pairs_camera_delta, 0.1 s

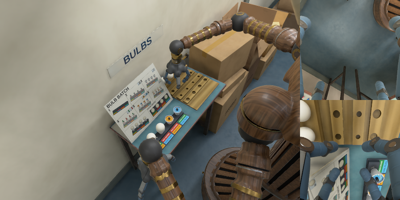R 180 -126 1437, 10 62 78, 7 78 -63, 74, tips 0 -46 179, 46 0 179, 0 47 179, -47 0 179. L 34 345 950, 12 61 78, 66 -63 40, 195, tips 0 110 179, 110 0 179, 0 -110 179, -110 0 179. Base. Camera 1219, -11 -61 -78

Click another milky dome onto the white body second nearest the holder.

R: position x=+3 y=-40 z=+32 rotation rx=+0.3 ry=+0.1 rz=-0.1 grip=+1 thumb thumb_x=+0 thumb_y=+0 thumb_z=+0 index index_x=+0 index_y=+0 index_z=+0 middle middle_x=+0 middle_y=+0 middle_z=+0 ring ring_x=+0 ring_y=+0 ring_z=+0 | L: position x=+0 y=+0 z=+0 rotation rx=-0.1 ry=+0.0 rz=+0.0 | base forward=+0 left=+0 turn_left=+0.0
